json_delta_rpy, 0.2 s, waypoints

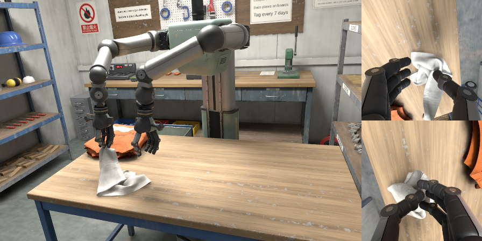R 651 -131 955, 10 1 -99, -94 -33 -10, 1, tips 0 -4 142, 23 1 143, 0 14 148, -23 1 143. L 609 92 962, 15 -2 -99, 99 -2 15, 41, tips 0 30 145, 23 -28 147, 0 -29 147, -23 -29 147. Base. Camera 1296 900 1449, -71 -62 -33, -63 77 -8

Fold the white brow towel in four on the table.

{"right": {"position": {"x": -4.3, "y": 0.1, "z": 13.1}, "rotation": {"roll": 0.1, "pitch": -1.4, "yaw": -1.0}, "thumb": {"thumb_x": 0.0, "thumb_y": 8.8, "thumb_z": -4.6}, "index": {"index_x": 0.0, "index_y": 0.1, "index_z": -0.1}, "middle": {"middle_x": 0.0, "middle_y": -14.2, "middle_z": -5.2}, "ring": {"ring_x": 0.0, "ring_y": -0.3, "ring_z": -0.1}}, "left": {"position": {"x": -8.6, "y": -7.6, "z": -4.4}, "rotation": {"roll": -1.5, "pitch": -1.3, "yaw": 5.5}, "grip": 0.35, "thumb": {"thumb_x": 0.0, "thumb_y": 1.4, "thumb_z": 0.0}, "index": {"index_x": 0.0, "index_y": -1.0, "index_z": 0.0}, "middle": {"middle_x": 0.0, "middle_y": -1.0, "middle_z": 0.0}, "ring": {"ring_x": 0.0, "ring_y": -1.0, "ring_z": 0.0}}}
